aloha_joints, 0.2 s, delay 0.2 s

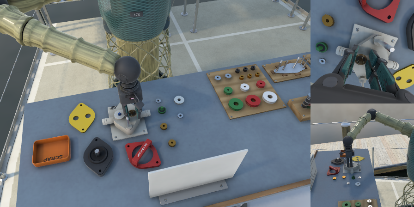R joints 108 32 68 107 102 75 -119, 703 -51 72, -1 0 -100, 14 -99 0, 29. Torso joints 597. Base. Camera 1305 -17 879, -62 6 -78, 10 100 0
[1.891, 0.566, 1.183, 1.860, 1.781, 1.302, -2.075, 0.26, 0.597, 0.000, 0.000, 0.000]

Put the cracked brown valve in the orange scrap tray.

[1.885, 0.566, 1.178, 1.861, 1.773, 1.294, -2.073, 0.26, 0.597, 0.000, 0.000, 0.000]
